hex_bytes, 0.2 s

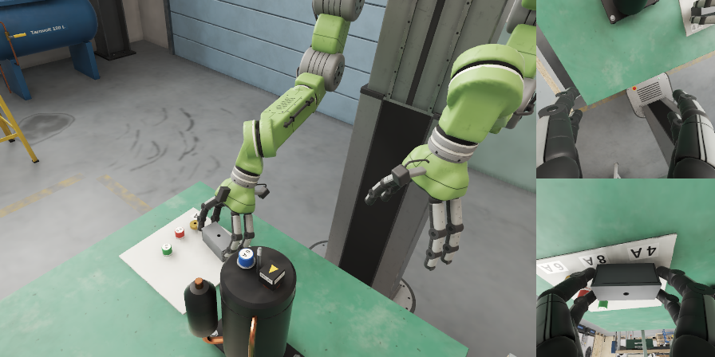R -79 626 578, -33 90 -28, 64 0 -77, 83, tips 19 -49 147, 18 50 146, -18 51 146, -18 -50 146. L 252 422 433, -11 99 0, -43 -5 90, 126, tips 18 74 147, 18 -74 147, -18 -74 147, -18 74 147. Base. Camera 659, 3 61 79, 100 -5 0

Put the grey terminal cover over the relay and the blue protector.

80080080080080080050380078D8018008127F68008008008008287F9800800800800800800000800800800800800800800800800800800800800800800
